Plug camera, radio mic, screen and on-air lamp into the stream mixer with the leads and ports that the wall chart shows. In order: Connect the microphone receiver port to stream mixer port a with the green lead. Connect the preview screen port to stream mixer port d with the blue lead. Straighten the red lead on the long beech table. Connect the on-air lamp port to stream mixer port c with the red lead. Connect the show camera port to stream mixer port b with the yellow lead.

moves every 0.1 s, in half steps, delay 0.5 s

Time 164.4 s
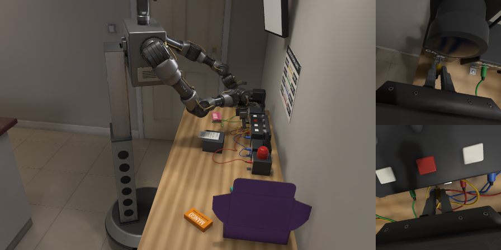C528 R591726662515599498486500401013e517673622 L603725737554584492486500401013e513638759

R527500496 L525500498
R529500496 L529500496
R529500496 L531500497
R523500498 L524498497
hold
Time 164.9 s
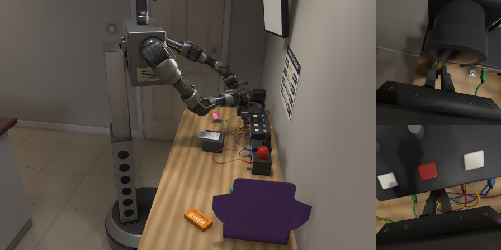C528 R593726662514599498486500401013e519671623 L605725737553584492486500401013e515638755

R517500499
hold
R514500499 L514498499
R508500499 L508500499
R506500500 L506500500
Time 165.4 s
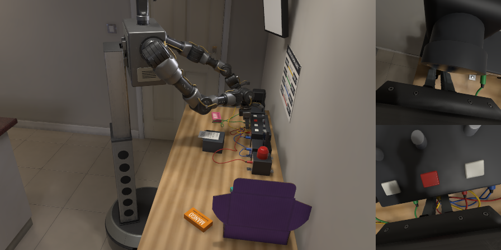C528 R596726661514599498486500401013e521669624 L607725737553584492486500401013e516638750

R500500500 L500500500
R497500500 L497498500
hold
R497498500
hold
hold
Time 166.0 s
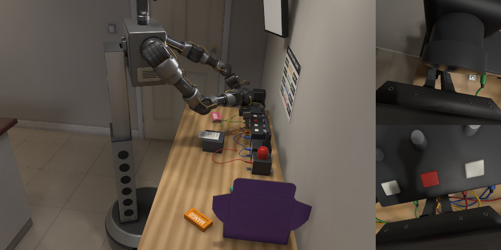C528 R596726661515599498486500401013e521670624 L607725737554584492486500401013e516638752

R497498500500500500517 L497498500500500500517
hold
hold
hold
hold
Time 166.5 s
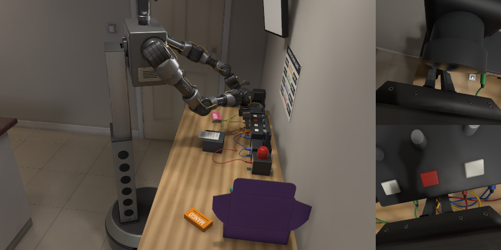C528 R596726661516599498486500401013e520671623 L607725737554584492486500401013e515638754

hold
R498492499 L494494500
R492474501 L482480503
R482452503501500498500 L466458506500500497500e474476577
R469432505504500493500 L450436507501500490500e458470606
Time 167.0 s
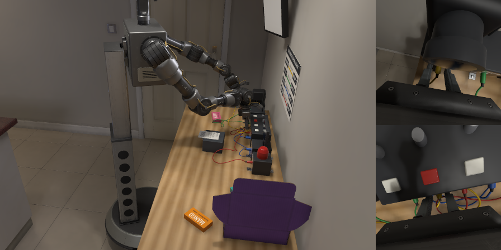C528 R595726662516599498486500401030e520671623 L607725737554584492486500401030e515638754

R459418508508500488500 L437420510501500483500
R453410510511502481500 L431412510504502477500
R450410510515502476500 L434408510502502473500
R453418510515502476500 L440414507502502473500
R459430508514502480500 L448426506502502476500e443478564
